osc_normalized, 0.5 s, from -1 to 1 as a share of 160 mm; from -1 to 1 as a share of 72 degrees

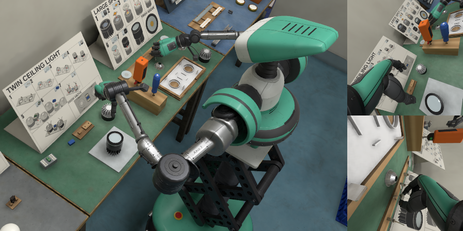R 600 -194 43, 76 -3 -65, 6 100 3, 7, tips 15 29 125, 16 59 126, 6 44 69, -10 41 61, -22 40 55. L 447 321 222, 1 0 -100, -81 58 -1, 83, tips 15 2 125, 24 -95 125, 7 -96 125, -10 -41 66, -21 -39 59. Base. Camera -141 1099 1384, 25 -59 -77, -80 -57 18

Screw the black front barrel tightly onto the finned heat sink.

[-0.143, -0.119, 0.134, 0.085, 0.375, -0.107, 1.00, 0.007, 0.002, -0.005, 0.000, 0.000, 0.000, 0.000, 0.000, 0.000, 0.000, 0.000, 0.000, 0.000, 0.000, 0.000, 0.000, 0.000, 0.000, 0.000, 0.000, 0.000, -0.72, 0.000, 0.000, 0.000, 0.000, 0.000, 0.000, 0.000, 0.000, 0.000, 0.000, 0.000, 0.000, 0.000, 0.000, 0.000, 0.000, 0.000, 0.000]
